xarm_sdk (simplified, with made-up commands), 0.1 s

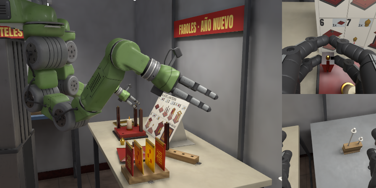R 545 -449 438, 87 0 -50, 0 -100 1, 126, tips 18 -74 147, 18 74 147, -18 74 147, -18 -74 147. L 505 646 191, 75 12 -65, 15 -99 0, 0, tips 18 6 146, 18 -7 146, -18 -18 147, -18 15 146. Base. Camera 267 -1170 576, 15 98 -17, 99 -15 -2
right.set_servo_cartesian([544.5, -448.9, 438.1, 179.3, -59.9, 0.7])
right.set_gripper_position(850)
right.move_thumb(18.4, -73.8, 146.7)
right.move_index(18.4, 73.7, 146.7)
right.move_middle(-18.4, 73.7, 146.7)
right.move_ring(-18.4, -73.7, 146.7)
left.set_servo_cartesian([504.8, 646.1, 190.9, 179.9, -49.7, 8.8])
left.set_gripper_position(0)
left.move_thumb(18.4, 5.8, 146.1)
left.move_index(18.4, -7.2, 146.1)
left.move_middle(-18.4, -17.6, 146.6)
left.move_ring(-18.4, 14.7, 146.4)
base.move(0.0, 0.0, 0.0)

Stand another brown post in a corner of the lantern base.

right.set_servo_cartesian([544.8, -448.4, 438.2, 179.4, -59.9, 0.6])
right.move_index(18.4, 73.6, 146.7)
right.move_middle(-18.4, 73.6, 146.7)
left.set_servo_cartesian([504.5, 646.3, 190.0, 179.9, -49.7, 8.8])
left.move_thumb(18.4, 7.8, 146.1)
left.move_index(18.4, -8.2, 145.1)
left.move_middle(-18.4, -15.6, 145.6)
left.move_ring(-18.4, 12.7, 145.3)
